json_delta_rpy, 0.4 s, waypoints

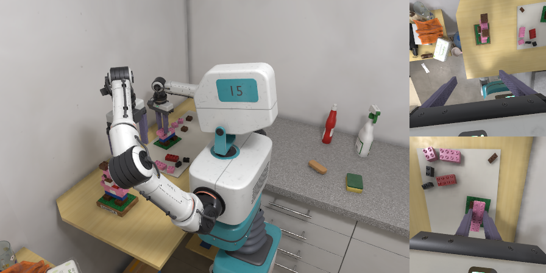R 579 -351 100, 0 0 -100, 99 -15 0, 30. L 331 173 379, 0 0 -100, 0 -100 0, 128. Base. Camera -286 838 1004, 39 -74 -55, -89 -46 0

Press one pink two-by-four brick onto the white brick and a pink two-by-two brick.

{"right": {"position": {"x": -0.2, "y": 0.4, "z": -7.6}, "grip": 0.01}, "left": {"position": {"x": -0.1, "y": 0.1, "z": 0.0}}, "base": {"forward": -0.1, "left": 0.0, "turn_left": 0.0}}
